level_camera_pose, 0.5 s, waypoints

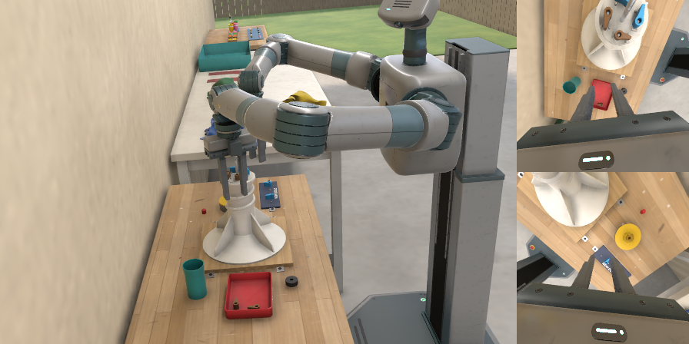R -55 666 1626, 0 100 0, -65 0 76, 39. L -110 612 1253, 0 100 0, 92 0 39, 39. Base. Camera 869, -3 41 91, 100 8 0
R486666657500600500435500576039 L473653563500600500592500539039 B500500500

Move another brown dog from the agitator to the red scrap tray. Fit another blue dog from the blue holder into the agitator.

R491694692500600500403500524039 L475644590500600499600500504039
